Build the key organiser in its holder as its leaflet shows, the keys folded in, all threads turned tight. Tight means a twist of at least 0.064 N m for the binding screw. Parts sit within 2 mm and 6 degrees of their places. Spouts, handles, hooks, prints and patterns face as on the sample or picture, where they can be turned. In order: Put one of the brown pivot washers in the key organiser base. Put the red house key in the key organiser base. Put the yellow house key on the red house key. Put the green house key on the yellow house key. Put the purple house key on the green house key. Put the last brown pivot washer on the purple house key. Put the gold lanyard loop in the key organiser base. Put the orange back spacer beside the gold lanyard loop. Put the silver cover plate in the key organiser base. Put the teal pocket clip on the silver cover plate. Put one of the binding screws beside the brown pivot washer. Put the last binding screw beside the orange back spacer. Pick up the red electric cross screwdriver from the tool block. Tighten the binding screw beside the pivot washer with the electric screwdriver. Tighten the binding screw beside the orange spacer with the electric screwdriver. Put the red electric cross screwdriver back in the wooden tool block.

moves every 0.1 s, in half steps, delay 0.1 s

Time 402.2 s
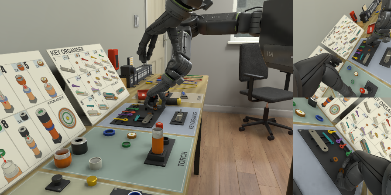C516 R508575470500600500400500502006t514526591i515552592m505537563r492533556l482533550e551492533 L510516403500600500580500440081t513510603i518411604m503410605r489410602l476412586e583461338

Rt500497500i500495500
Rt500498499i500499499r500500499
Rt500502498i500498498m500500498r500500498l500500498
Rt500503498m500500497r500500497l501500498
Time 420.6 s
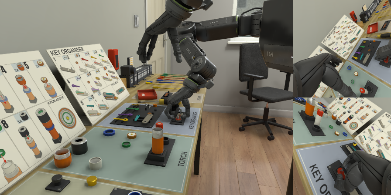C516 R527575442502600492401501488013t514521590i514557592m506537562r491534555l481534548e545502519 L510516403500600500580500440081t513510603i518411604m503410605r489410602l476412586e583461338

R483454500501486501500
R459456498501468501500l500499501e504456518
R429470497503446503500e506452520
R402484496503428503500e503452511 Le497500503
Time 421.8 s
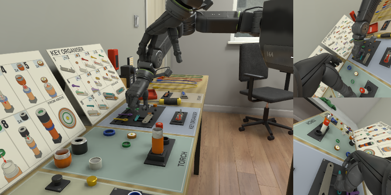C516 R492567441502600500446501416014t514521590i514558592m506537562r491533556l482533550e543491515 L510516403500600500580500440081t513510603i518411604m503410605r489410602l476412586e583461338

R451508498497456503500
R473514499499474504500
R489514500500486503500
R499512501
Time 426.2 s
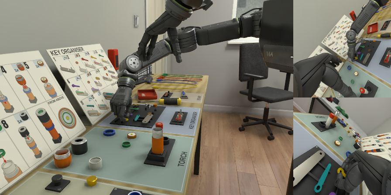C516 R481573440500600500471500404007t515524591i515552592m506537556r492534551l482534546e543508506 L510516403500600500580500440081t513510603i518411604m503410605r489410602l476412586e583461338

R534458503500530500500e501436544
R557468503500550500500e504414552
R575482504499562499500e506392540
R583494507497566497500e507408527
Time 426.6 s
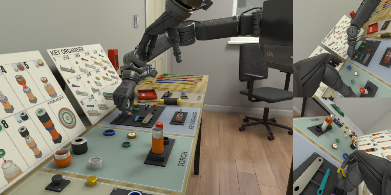C516 R485567440499600501458500409007t515524591i515552592m506537556r492534551l482534546e543499512 L510516403500600500580500440081t513510603i518411604m503410605r489410602l476412586e583461338

R588500506496566496500t500503499m500500501e510446527
R589502504496570496500i500496498
R588500503496574499500m500501500r500501499
R582498503496576501500m500500499l500500499
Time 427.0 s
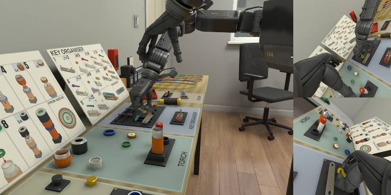C516 R498567442501600500428501430007t515524591i515552592m506537557r492534551l482534546e544488518 L510516403500600500580500440081t513510603i518411604m503410605r489410602l476412586e583461338

R582496503496576501500t501504498
R582496503496576501500m500500499e494522486
R583498504497576500500e489512469
R582498503499574501500e482494450
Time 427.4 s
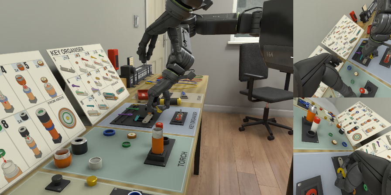C516 R513567442500600497404499471007t515524591i515552592m506537556r492535550l482534545e545493519 L510516403500600500580500440081t513510603i518411604m503410605r489410602l476412586e583461338

R574500503500564500500e480482441 Le497498503
R559500503500552500500e483472441
R542502503501538499500e487474450
R528500503501526499500e492476460
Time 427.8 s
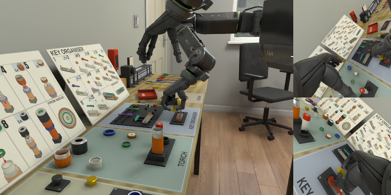C516 R525567443498600496400499506008t515524591i515552592m506537556r492535550l482534545e542490511 L510516403500600500580500440081t513510603i518411604m503410605r489410602l476412586e583460338

R517500503501516499500e496486473
Re497490486
hold
hold
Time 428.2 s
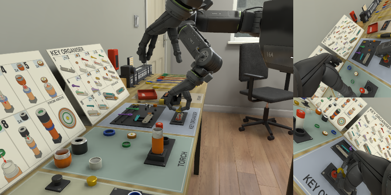C516 R527567443499600497401499515008t515524591i515552592m506537556r492535550l482534545e542488508 L510516403500600500580500440081t513510603i518411604m503410605r489410602l476412586e583461338

hold
R503498500
R503500500497498500500
R501502499493494499500e503494508
R501508499486488497500
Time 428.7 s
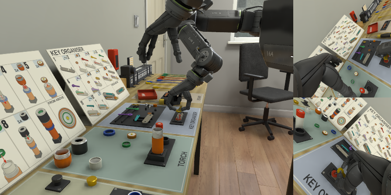C516 R527567443499600497401499515008t515524591i515552592m506537556r492535550l482534545e542488507 L510516403500600500580500440081t513510603i518411604m503410605r489410602l476412586e583460338

R500510497482484496500
R500512500482484496500
R501512501
R501512501
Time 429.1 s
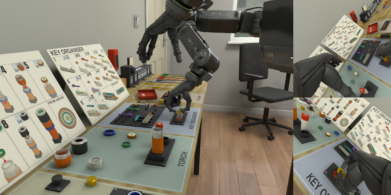C516 R527569442502599487400503507008t515524591i515552592m506537556r492535550l482534545e543489513 L510516403500600500580500440081t513510603i518411604m503410605r489410602l476412586e583461338

R503510500
R500510500
R501508501
R500508503
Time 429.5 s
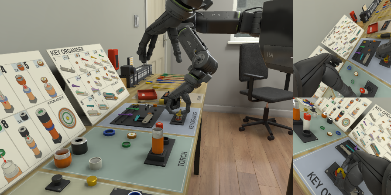C516 R527571442503599486400503505008t515524591i515552592m506537556r492535550l482534545e543490513 L510516403500600500580500440081t513510603i518411604m503410605r489410602l476412586e583461338

R501508501t499503498i501496499e499502496
R501508501e499502496
R503508500e499504496
R501508501e499504496
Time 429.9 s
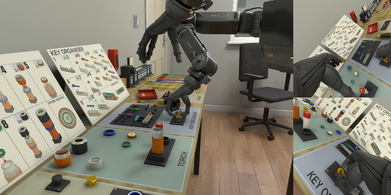C516 R527572442503599486400503505007t515525590i515552593m506537556r492535550l482534545e543490513 L510516403500600500580500440081t513510603i518411604m503410605r489410602l476412586e583461338

R501508501
R501506501
hold
hold
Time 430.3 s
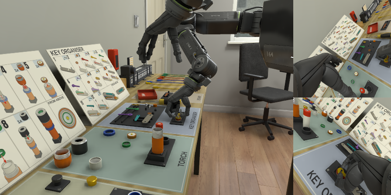C516 R527574443503599486400503505007t515525590i515552593m506537556r492535550l482534545e543491512 L510516403500600500580500440081t513510603i518411604m503410605r489410602l476412586e583460338

hold
Rt500502499i500497498
Rt500501500i500499500
Rt500499500i500501500
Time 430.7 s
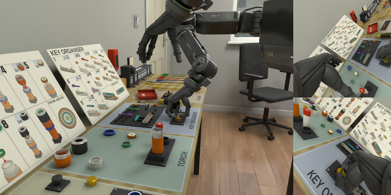C516 R527574442503599486400503505007t515525590i515552593m506537556r492535550l482534545e543491512 L510516403500600500580500440081t513510603i518411604m503410605r489410602l476412586e583460338

Rt500498500i500502500
Rt500497500i500503500
R503500500t499496500i499506499m500500503r500500502l500500501
Rt499499500i499504499m500499504r500499504l500500502
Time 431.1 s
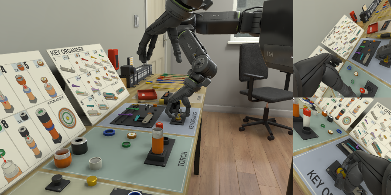C516 R527574442503599486400503505010t515523590i515554593m506537556r492535550l482534545e543491512 L510516403500600500580500440081t513510603i518411604m503410605r489410602l476412586e583460338

Rm500500505l500500503
Rt500501500m500500504r500499503l500500501
Rl500500501
Rr500500502l501499503
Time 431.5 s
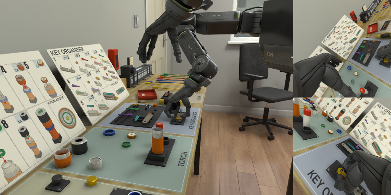C516 R527574442502599486400503505013t514522590i514558592m506537561r492534554l481534547e543491512 L510516403500600500580500440081t513510603i518411604m503410605r489410602l476412586e583460338

hold
Rl500500501
Rl500500501
Rt500499500i500501500
R501490501
R501478501
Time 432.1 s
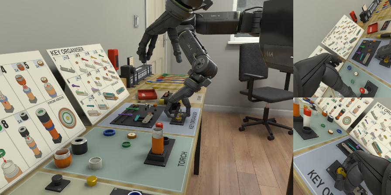C516 R527574442503599486400503505013t514521590i514558592m506537562r492534556l482533550e543491512 L510516403500600500580500440081t513510603i518411604m503410605r489410602l476412586e583460338

R494464506501492501500
R484458513501482501500
R465464527503462503500
R445476541504442504500e531480579
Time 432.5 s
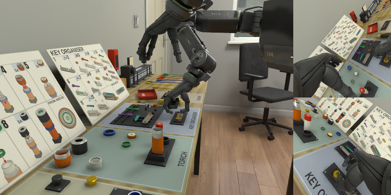C516 R526569443503599487400503500014t514521590i514559592m506537562r492534556l482533550e543488514 L510516403500600500580500440081t513510603i518411604m503410605r489410602l476412586e583460338

R429488554504428507500e539498593
R424496559504420507500e542512591
R421498562506416508500e537510571
R421498562506416508500e527498547
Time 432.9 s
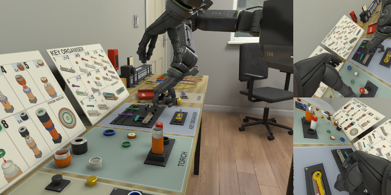C516 R515567451505599491408501461014t514521590i514559592m506537562r492534556l482533550e549486528 L510516403500600500580500440081t513510603i518411604m503410605r489410602l476412586e583460338

R425496558506420508500e510478513
R429494551503430508500e501480499
R433494544503438511500e500518503
R433494541503438511500e504570516
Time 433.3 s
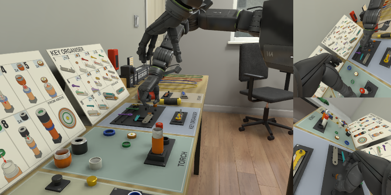C516 R501567462504600497436500423014t514521590i514559592m506537562r492534556l482533550e552485533 L510516403500600500580500440081t513510603i518411604m503410605r489410602l476412586e583460338

R438498545504434507500e504588510
R449500542503438506500 Le496506499
R462502532499450504500
R477510520499468504500
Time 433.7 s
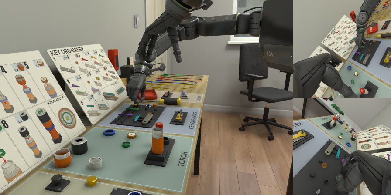C516 R492567468502600500461501408014t514521590i514559592m506537562r492534556l482533550e552495534 L510516403500600500580500440081t513510603i518411604m503410605r489410602l476412586e583460338

R489514508500482503500
R496512504
hold
hold
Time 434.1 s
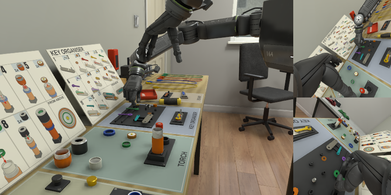C516 R489569470500600500472500404014t514521590i514559592m506537562r492534556l482533550e551500533 L510516403500600500580500440081t513510603i518411604m503410605r489410602l476412586e583461338

R503500500
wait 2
R503508500
R504516499500502500500
R504520499
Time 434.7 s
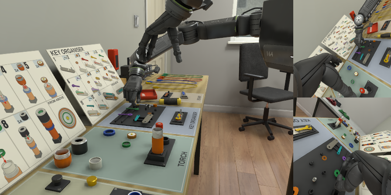C516 R490570470500600500472500404014t514521590i514559592m506537562r492534556l482533550e551501532 L510516403500600500580500440081t513510603i518411604m503410605r489410602l476412586e582461338

R504520499
R503518500
R503514500
hold
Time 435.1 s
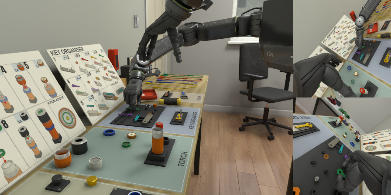C516 R490574470500600500471500404014t514521590i514559592m506537562r492534556l482533550e551503532 L510516403500600500580500440081t513510603i518411604m503410605r489410602l476412586e582461338

R503502500
hold
hold
Rt501505500i501495500
hold
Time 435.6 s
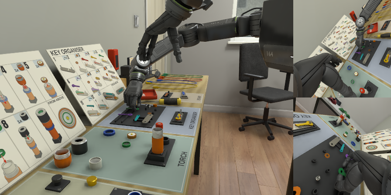C516 R490574470500600500471500404013t514522590i514558592m506537562r492534556l482533550e551503532 L510516403500600500580500440081t513510603i518411604m503410605r489410602l476412586e582461338

Ri501495500
Ri500495500
Ri500495500
Rt500499499i500498499r500500499l500500499
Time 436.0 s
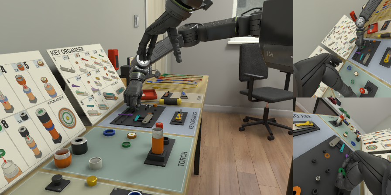C516 R490574470500600500471500404007t515525591i515553592m506537562r492534556l482533550e551503532 L510516403500600500580500440081t513510603i518411604m503410605r489410602l476412586e582461338

Rt500501498i501498498m500500498r500500497l500500498
Rm500500497
Rt500505499i500496499l501500498
Rt500504499m500500497r500500498l501500498
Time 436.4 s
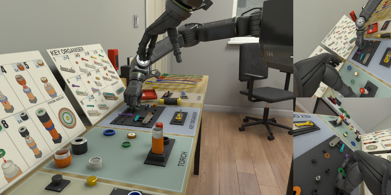C516 R490574470500600500471500404008t515525590i515552592m506537560r492534553l482533549e551503532 L510516403500600500580500440081t513510603i518411604m503410605r489410602l476412586e582461338

Rr500500498
Ri501496498m500500497r500500498l500500498
hold
hold
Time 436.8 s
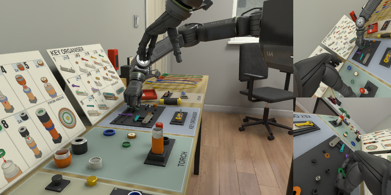C516 R490574470500600500471500404007t515524591i515552592m506537557r492534551l482533546e551503532 L510516403500600500580500440081t513510603i518411604m503410605r489410602l476412586e582461338

R503492500r500501499l500501499
R503482500
R506466497500504500500
R510454493500510500500e501464510
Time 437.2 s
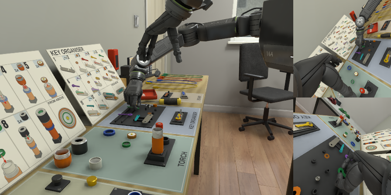C516 R490572470500600500471500404007t515524591i515552592m506537556r492535550l482534545e552502532 L510516403500600500580500440081t513510603i518411604m503410605r489410602l476412586e582461338

R528458480500530500500
R547470468500550500500
R559484461500562500500
R565492458497564497500e500436497
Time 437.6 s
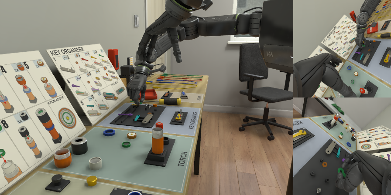C516 R494567467500600501454501411007t515524591i515552592m506537556r492535550l482534545e552495535 L510516403500600500580500440081t513510603i518411604m503410605r489410602l476412586e583461338

R568496455497564497500e501488501
R569500453496568499500
R567498451496574501500
R564496451494576503500
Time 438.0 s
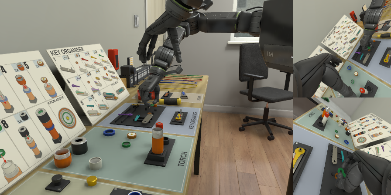C516 R505567460502600500426502433007t515524591i515552592m506537556r492535550l482534545e553489535 L510516403500600500580500440081t513510603i518411604m503410605r489410602l476412586e582461338

R564496451496578501500
R565496449496576501500e469534443
R567498451497576500500e461520424
R567498451499574501500e455504407
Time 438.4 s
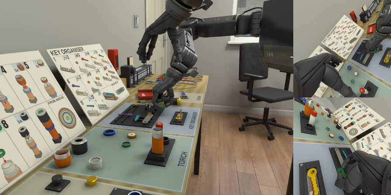C516 R517567450500600497403500475007t515524591i515552592m506537556r492535550l482534545e549497529 L510516403500600500580500440081t513510603i518411604m503410605r489410602l476412586e582461338

R561500459500566500500e458490401
R550500465500552500500e462464402
R535500476500538500500e473452417
R524500484500528500500e480446432
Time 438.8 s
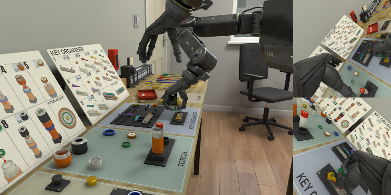C516 R526567444499600496400500507007t515524591i515552592m506537556r492535550l482534545e543494514 L510516403500600500580500440081t513510603i518411604m503410605r489410602l476412586e582461338

R516498493500518500500e490464450
Re496480473
hold
hold
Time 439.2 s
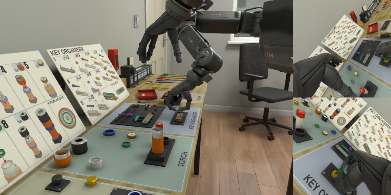C516 R527567443499600497401499515007t515524591i515552592m506537556r492535550l482534545e542489508 L510516403500600500580500440081t513510603i518411604m503410605r489410602l476412586e583462338

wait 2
R503500500
R501508496503498497500e497496486
R500514494506496497500e496492476
R500518494e496490470
